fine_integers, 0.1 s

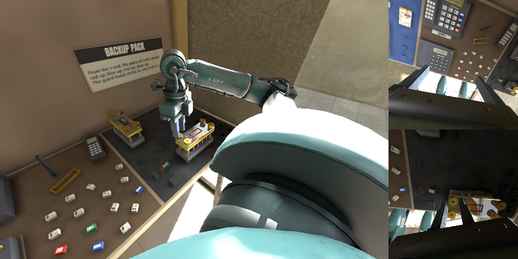R 355 -344 117, 0 0 -100, 23 -97 0, 27. L 467 105 283, 0 0 -100, 0 -100 0, 110. Base. Head -53 39. Camera 81 -68 437, 47 -62 -63, -80 -61 0
35484,-34390,11743,-31194,-3713,1,2743,46707,10459,28302,31408,18,3,11000,0,0,0,-9210,6864

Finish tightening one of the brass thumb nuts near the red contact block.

35484,-34389,11093,-31201,-3683,2,2743,46708,10457,28302,31408,17,4,11000,23,-2,0,-9207,6863
